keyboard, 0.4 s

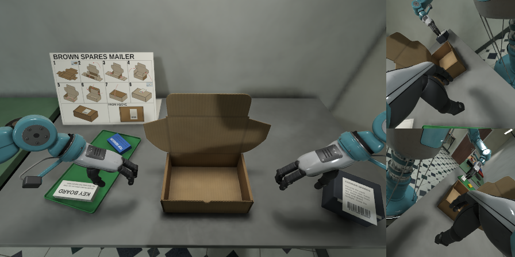R 275 438 237, 0 100 0, -100 0 2, 76, tips 15 1 125, 21 93 125, 4 93 126. L -211 465 262, 0 100 0, -99 0 -15, 61, tips 15 -8 124, 21 -84 125, 4 -85 125. Base. Head 0 45. Camera 1380, 0 70 71, 100 0 0

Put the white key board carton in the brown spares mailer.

R> x1 L> a21 f7 w4 q12 z4 thumb 0 2 0 index 0 -2 0 middle 0 -2 0
